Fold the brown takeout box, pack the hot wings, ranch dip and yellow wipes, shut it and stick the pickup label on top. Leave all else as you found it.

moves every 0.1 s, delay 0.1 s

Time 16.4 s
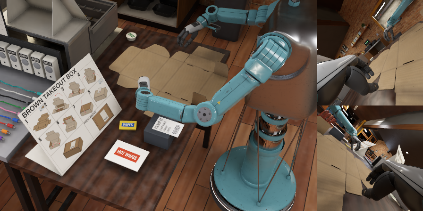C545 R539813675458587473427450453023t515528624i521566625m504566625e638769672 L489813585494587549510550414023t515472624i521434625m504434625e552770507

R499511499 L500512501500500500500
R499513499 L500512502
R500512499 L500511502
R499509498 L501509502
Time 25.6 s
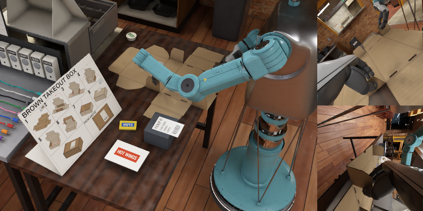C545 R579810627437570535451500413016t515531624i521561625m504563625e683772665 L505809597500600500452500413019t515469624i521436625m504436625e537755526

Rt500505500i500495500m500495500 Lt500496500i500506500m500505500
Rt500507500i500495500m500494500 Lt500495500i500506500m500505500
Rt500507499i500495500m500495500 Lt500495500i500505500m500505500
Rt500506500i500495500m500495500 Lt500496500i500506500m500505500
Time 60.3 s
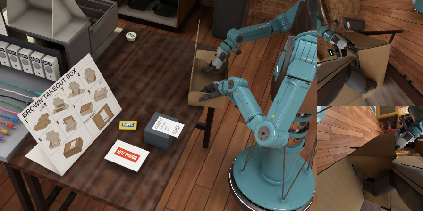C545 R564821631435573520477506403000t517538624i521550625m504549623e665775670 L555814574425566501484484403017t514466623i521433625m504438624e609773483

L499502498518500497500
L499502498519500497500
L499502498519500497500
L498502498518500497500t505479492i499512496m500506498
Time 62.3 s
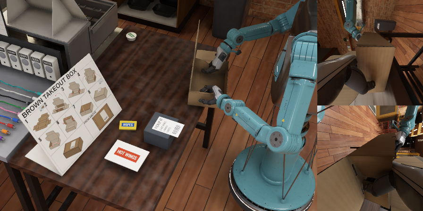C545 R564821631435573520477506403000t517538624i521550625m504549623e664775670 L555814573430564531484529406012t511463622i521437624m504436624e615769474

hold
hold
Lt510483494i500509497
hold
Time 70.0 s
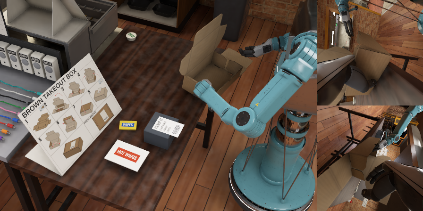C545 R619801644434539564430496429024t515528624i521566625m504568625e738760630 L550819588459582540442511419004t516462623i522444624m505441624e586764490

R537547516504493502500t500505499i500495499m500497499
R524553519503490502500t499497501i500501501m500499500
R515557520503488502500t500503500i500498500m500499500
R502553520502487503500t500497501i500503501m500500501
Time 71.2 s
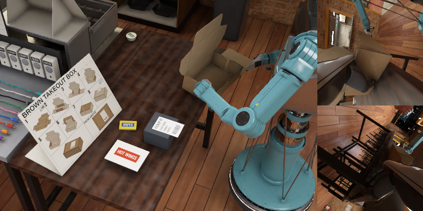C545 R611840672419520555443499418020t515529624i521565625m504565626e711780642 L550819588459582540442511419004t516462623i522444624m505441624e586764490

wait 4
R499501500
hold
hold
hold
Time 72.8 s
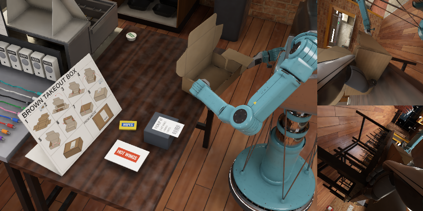C545 R613832672420527554444499417023t515528624i521566625m504566626e718775647 L550820588467587537444513418004t516461623i522443624m505441624e584764493

R503453498493497493500t500497500
R497451496492495493500t500497500i500503500m500503500 L500509500
R492451492491495494500
R484456484492496494500t500496500i500504500m500505500
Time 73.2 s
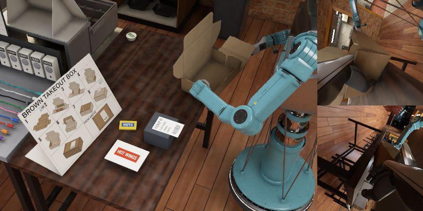C545 R613812670421541546448494415029t515525624i521569625m504569626e726759668 L549821588466586538443513419004t516462623i522444623m505442623e585764493

R477461477493497494500t500497500i500502500m500502500
R472467471494499493500t500495500i500505500m500505500 Lt502477490m500504499
R471473468495501493500t500497500i500502500m500503500
R471480468497503492500t500494500i500505500m500508499e456511517
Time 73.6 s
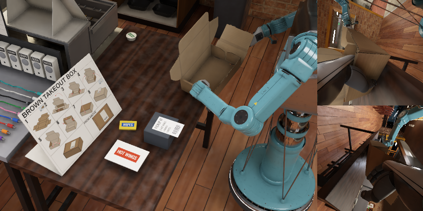C545 R602798658425552540448492415038t515520624i521574625m504573626e712752687 L549821588465585539443514419004t516462623i522444623m505443623e585764492

R471485468498504492500t500498500i500502500m500505499e456525502
R471491468498505492500t500494500i500506500m500509499e456534491
R473496470499505492500t500498500i500502500m500505500
R476505474500505493500t500495500i500505500m500508500
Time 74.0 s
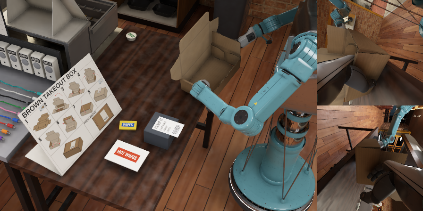C545 R591793645435561545441496419047t515515624i521578625m504576624e694764685 L549821588465585539443513419004t516462623i522444623m505443623e585764492

R479516476500504493500t500497500i500502500
R482528478500503493500i500507500m501514501 Lm500504499
R486534479499501494500t500502500i501509500m502514502 Li499508497
R498500499500500500500t501505500m501515503 L498502500500500500500
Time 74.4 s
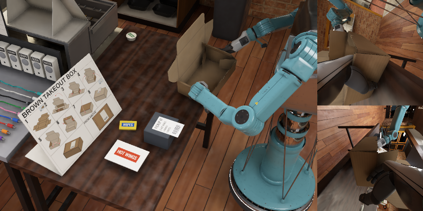C545 R586800640439566544439497421038t515513624i520563624m502569623e687771679 L547821585464585538443512418009t511474625i521453620m505448622e585764491

R500488504i502519502m502517504
Rt500503500i502514501m503506502 Lt507471489i499505498m500501499
Ri501503500m503500501 Lt506475490i499509496m500504497
Ri500502500m501493499
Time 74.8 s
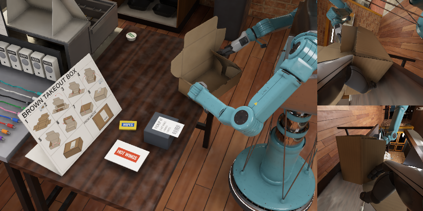C545 R586797641438565545439496421049t515518624i522578625m505586627e688770680 L546821585464585537444512418004t511467624i520450621m505445623e585764491

Ri500501500m499491499 Lm500504498
Rm499493499
Ri500501500
Ri500501501
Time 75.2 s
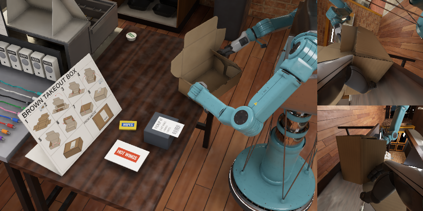C545 R586797641438564545439497421044t515518624i521577625m505577626e688770680 L546821585464585537444512418004t511467624i521450621m505446622e585764491

hold
hold
hold
hold
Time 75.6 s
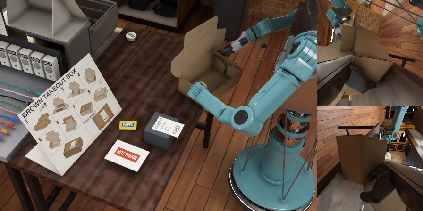C545 R586797641438564545439497421043t515518624i521576626m505576626e688770680 L546821585464585537444512418004t511467624i521450621m505446622e585764491

hold
R499500501t500495500i500507500m499504500 L502504502
R499499500500501499500t500497500i500505500m499502500 L502507502
R496497496502504498500t500493500i501511499m500506499 L502507501
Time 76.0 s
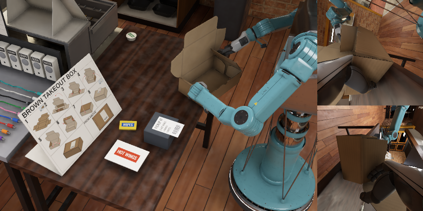C545 R586797641439565546438497421048t515515624i521577626m504579626e688770680 L546821585463585537444512418004t511467624i521450621m505446622e585764492

R492495491503507498500t500498500i501507500m500501500
R490497488504509497500t500494500i501514499m500506500
R490501486505509496500i500513499 Lt507475491i499509495
R490505486504505496500i500513499
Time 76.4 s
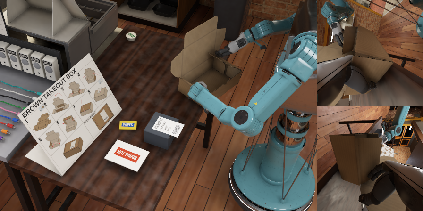C545 R583796638448564556430504429059t515510624i521584625m504584625e680777670 L546821585464585537444512418004t511467624i520450621m505446622e585764492

R491508487i501510500
R493513490i501507500
R494516492499500501500i501504500
R497512495i501501500
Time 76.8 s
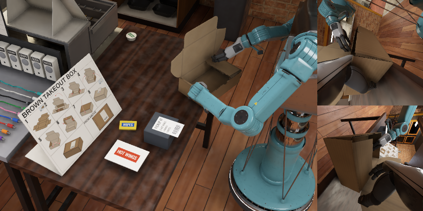C545 R580800633449564557429506430066t515508624i521593625m504585625e677780665 L546822585464586537444512418004t510467624i519450621m504446622e585764492

Ri501499500
R499501500i501497500
Ri501496501
Ri501495501
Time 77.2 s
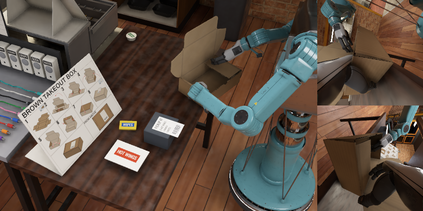C545 R580801633449564557429505430065t515508624i521591625m504585625e677781664 L546822585464586537444512418004t510467624i519450621m504446622e585764492

Ri501495501 Lt507475491i501510495
Ri500495500
Ri500496500
Ri500497500
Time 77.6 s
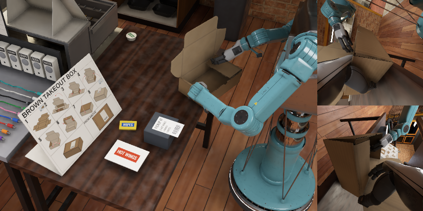C545 R580801633449564557429505430062t515508624i521586626m504585625e677781664 L546821585464586537444512418004t510467624i519450621m504446622e585764492

hold
Ri500498500
hold
hold
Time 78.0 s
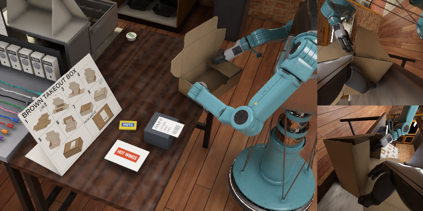C545 R580801633449564557429505430062t515508624i521584626m504585625e677781664 L546821585464586537444512418004t510467624i519450621m504446622e585764492

R501510501497500501500
R502519502495500502500t500503500i500498500m500498500
R502523502495501500500t501505500i500497500
R501522501496501497500t501512500i501493500m500496500
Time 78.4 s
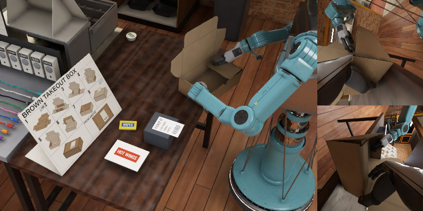C545 R580807633448566554428500430058t515510624i520583625m504584625e681780664 L546821585464586537444512418004t510467624i519450621m504446622e585764492

R500520500496500495500t501520498i501487499m500493499 Lt506476491i500511494
R500517500494500493500t501518497i501487498m500493498
R500512501491500489500t500507498i500494499m500496499
R500510501489500486500t500495501i500502501m500499501
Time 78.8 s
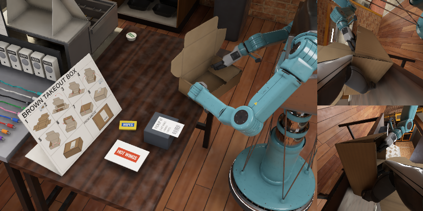C545 R581814633455576547428501431035t515524623i521572624m504577624e679780666 L546822585464586537444512418004t509467624i518450621m504446622e585764492

R500510501488500485500t501498501i500501501m500501501
R500509502488500485500t501506499i500494499m500498500 L501506501
R500508503489500484500t502518496i500486497m500495499 Lt507476492i502512494
R499508503490501483500t501519495i500486497m500494499
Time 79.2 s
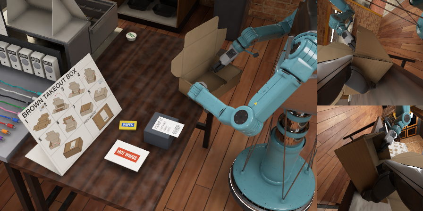C545 R582818633474591533428505430031t515526623i520570624m504575624e672777670 L546822585464586537444512418004t510467624i519450621m504446622e585764492

R499507502490501483500t502521494i500487497m500494499
R499507501491501484500 Li497509495
R500508501493501489500t503521494i500485497m500495499 Li496507496
R501508500496500494500t503522493m500495499
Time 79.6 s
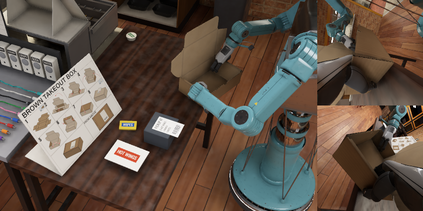C545 R582819634493598521428510431025t515529623i520568624m504569624e665775672 L546821585464585538444512418004t511467624i520451621m505446622e585764492

R502508500499500497500i500484496 Li500511494
R502508501
R503508501499500500500
R504508501497499503500 Li495505498
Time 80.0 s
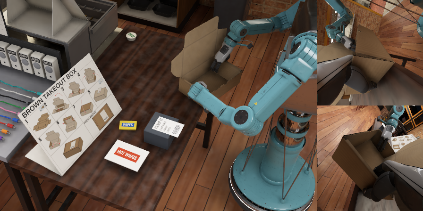C545 R582819634494598518428508431023t515530623i520567624m504568623e665775672 L546821586463585538444512418004t512468625i525452620m505446622e585764492

R504508502495499505500
R505508503494500505500 Li496507496
R505508503493500506500 Li498511494
R505508503492499507500
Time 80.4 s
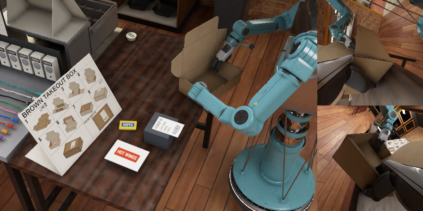C545 R583819634485598509428495431020t515533622i520568625m504568624e672774675 L546822585464585537444512418004t510467624i520450621m504446622e585764492

R505507502492499507500t503516495m500496499 Li500512494
R504507502492500507500
R503507501493500506500t503516496i500481495m500493498
R502506501495499505500
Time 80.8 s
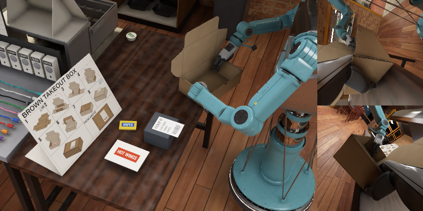C545 R584820635474597498429480432015t515537621i520566625m504567624e679773677 L546822585464586537444512418004t510467624i520451621m504446622e585764492

R501506500498499503500
hold
R500505499500500500500
hold
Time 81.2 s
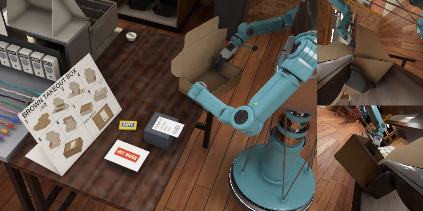C545 R584820635471596496430476432010t515538621i520563624m504565623e680772678 L546822585464586537444512418004t510467624i520451621m504446622e585764492

hold
hold
hold
R501503499497500503500
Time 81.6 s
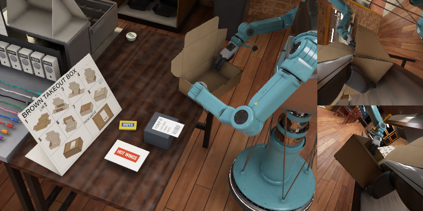C545 R584820636471596496430476432009t515539621i520562624m504564623e680772678 L546822585464586537444512418004t510467624i520451621m504446622e585764492

R502501500495500505500 Lt507477492i500512493
R501500500496500504500t503515494i500484494m501494498
hold
Li502514492
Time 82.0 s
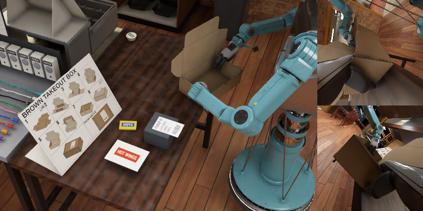C545 R584820636467594493431471434006t515539621i521559624m505561622e682772678 L546822585464586537444512418004t509467624i518450620m504446622e585764492

R500501499499499501500
hold
Li500513493
R500501499500499501500 L501506500500501500500
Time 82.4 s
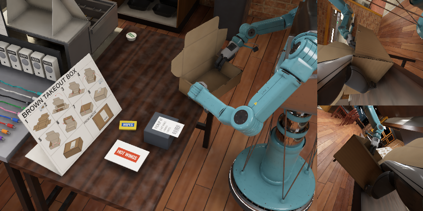C545 R584820636468594493431472434006t515539621i521559624m505561622e682772678 L546822585464586537444512418004t510467624i520451620m505446622e585764492

R500502499505500499500 L500505500498506498500
R500504499511502496500 L499503501497512497500
R499504498515503495500t503516494i499487495m500496499 L498502501496515496500
R497504499516501495500 L498502501497515496500
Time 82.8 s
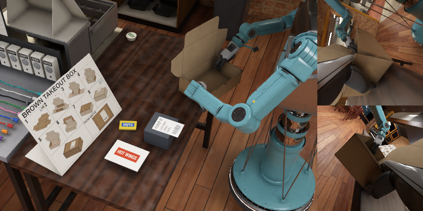C545 R584820636473596508428485432004t515540621i521558623m505560622e680775675 L546822585472589537434510425004t510467624i519450621m505447622e581763496

R487505508511495497500 L498502503499506497500
R477505519505489499500 L498502506500494498500
R471505524501487499500 L499502507500489498500
R470505524500486500500 L500502507501488499500
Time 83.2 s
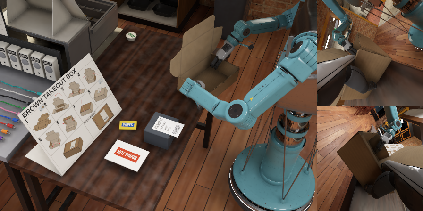C545 R577820641474596513437493423004t516540622i520558623m505559622e670771678 L545821587473590534437510423005t511468625i519449621m505447622e580763498

R469505523500486500500 L499503508501487499500
R470505521501486500500 L500503509500487499500
R470505521501486500500t503517494i500486495m500496499 L501503509500487499500
R472504519500487500500 L501503509501488499500
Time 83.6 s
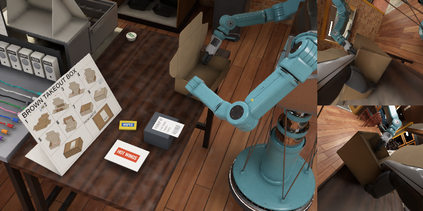C545 R564820650471595508454493412004t516540622i521558624m505560622e656766680 L544821590466590527454510412005t511468624i519449621m505447622e582764497

R482504511500492500500 L501502506502493499500
R492504505i499485495m500494498 Lt505477492m500501499
R498504502501499500500 L501502501501500500500
hold
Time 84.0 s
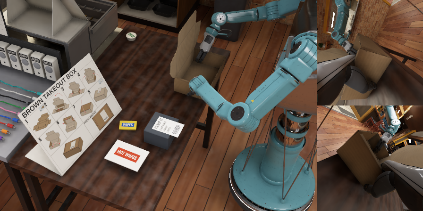C545 R560820653471596505460493408004t517540622i521558624m505559623e650764679 L544821591464590526461511409005t511467624i519449621m504447622e583765497

hold
hold
B501499500
B505494507
Rt501517493i499485494 B514485519
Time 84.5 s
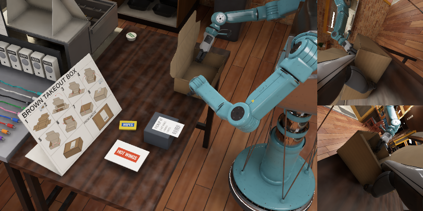C545 R559820653471595505461493408004t517540622i521558625m505559623e648764680 L544821591464590526462511408005t511467624i519449621m504447622e583765498

B524475533
B533467544
B539462551
Lt504477492m500501500 B541460554
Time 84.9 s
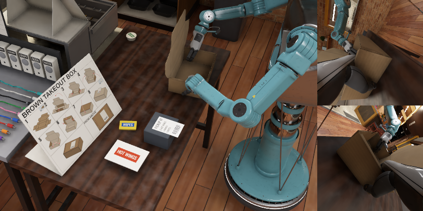C545 R542820656470595502473493404004t517540622i521558624m505559623e627764694 L535821593461590521474511404005t511467624i519449621m504447622e585765505

B541460555
B538462551
R499504500 B533467544
B525475533
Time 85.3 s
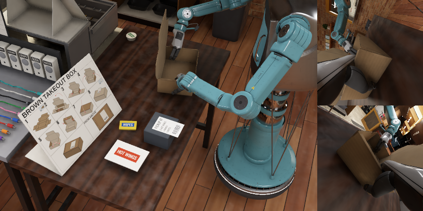C545 R520820658471596497488493401004t517540622i521558624m505559623e599764708 L523821594459590514489511401005t511467624i519449621m504446622e587765515

B515485521
hold
hold
hold
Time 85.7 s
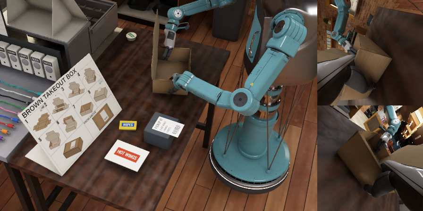C545 R515820657471595496492493401004t516540622i521558624m505559623e592764710 L520821594458590513493511401005t511467624i519449621m504446622e587765517

hold
hold
R500501500499500502500 L500501500500500500500
R501503500497502512500 L499503499502502498500
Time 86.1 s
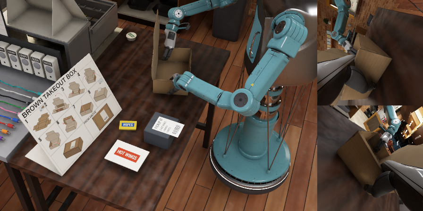C545 R515820657470595495492493401004t516540623i521558624m505559623e593764710 L520821594458590512493510401005t511467624i519449621m504446622e587765517

R503506500495503522500t501513495i499489496m500496498 L499504499504503497500t503483495i501512494
R503507500496503521500t500505499i500496499m500498499 L497505499504502505500t501494499i501504499m500501500
R500508499498503516500t501500500i500501500m500500499 L495505498505500514500t500501500i500499500m500499500
R499510499499502515500t500500499i500502500m500501500 L494505496505498519500i500498500m500498500
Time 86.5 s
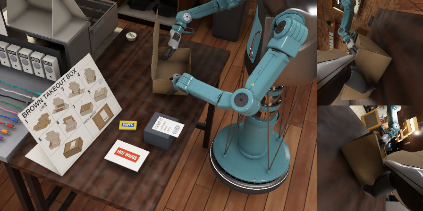C545 R514819656446584493490485402007t517536624i521557624m505559623e603769713 L519821594453586518492515402007t512470625i519449622m504446622e589765516

R500510500499501514500t499500499i500504500m500503500 L495506495504498519500t498500499i499498500m500497500
R501511501500500510500t499501499m500503501 L498508495502499513500t499501499i500497500m500497500
Rt499496500i500506501m500507501 L500511496t500506499i500493501m500494501
R502513501t498490500i500509501m500509501 L501512497500502504500t502509500i500482503m500488502
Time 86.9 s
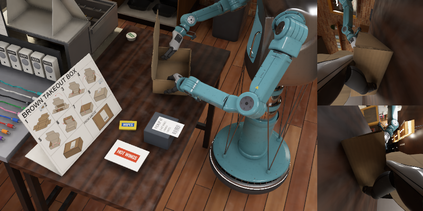C545 R513819656437577494488483402014t517533623i521562625m505563624e606771713 L516819594439577518493518402014t511472624i519444622m504442623e593767515

R503511501t498493500i500504500m500503501 L501510497t503501500i502489503m500494502
R506502501502498505500t499492500i500506500m500506501 L501502497499502506500t503503500i502488502m500491501
R510493500505499508500t500496501m500503501 L500493498497502509500t502500500i502496501m500495501
R518489498505500514500t500496501i500505501m500504501 L498488499498501514500t502504500i501495500m500494500
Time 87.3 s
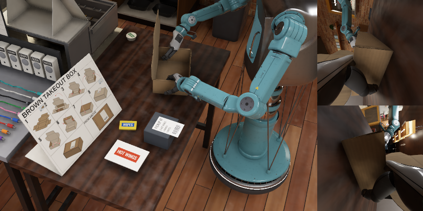C545 R515818656435576496489486402031t515524624i521570625m505571625e609771715 L516818593436575515493514401031t514476624i520429625m504431625e594768515

R522487497503500518500i500503500 L498487501500500517500i501499500m500496500
R516492497502500513500 L499491502501499513500m500498500
Rt500499500
hold
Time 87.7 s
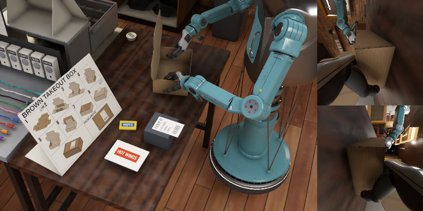C545 R521814655423564500491488401036t515522624i521572625m505572625e618774716 L515814593425564515491512401036t515479624i521428625m504428625e598770514

hold
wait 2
R500500500
R501500500
hold
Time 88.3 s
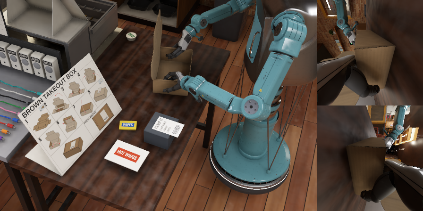C545 R521814655423564499491488401036t515521624i521573625m505572626e618773717 L515814593424564515491513401036t515479624i521428625m504428625e598769514

hold
hold
R500500500 L500500500
Re501504501 L500499500e499502498
R500499500e501508502 Le499507497
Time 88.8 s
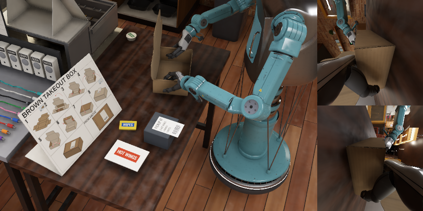C545 R521813655423564499491488401036t515521624i521573625m505572626e618774717 L515813593424564515491513401036t515479624i521428625m504428625e598770514

Re501512502 L500500500e500511497
Re501514502 Le501514497
Re500517503 Le500517497
Re499519503 Le499519497
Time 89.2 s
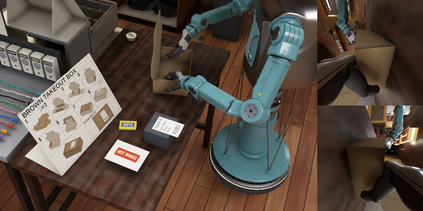C545 R521813655423564499491488401036t515521624i521573625m505572626e618780718 L515813593424564515491513401036t515479624i521428625m504428625e598775513

Re499520503 Le498519496
Re498519504 Le497519496
Re497518504 Le497518497
R500500501e497517503 Le497517497
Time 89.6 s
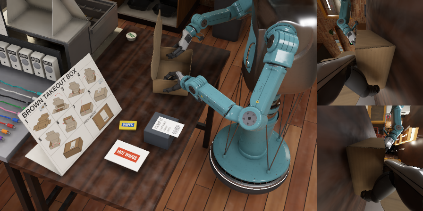C545 R521813655423564499491488401036t515521624i521573625m505572626e617788719 L515813593425564515491512401036t515479624i521428625m504428625e597784511

Re497515503 L500500500e497515498
R500501500e497512502 Le497512498
Re498509501 L500501500e497508499
Le498505499
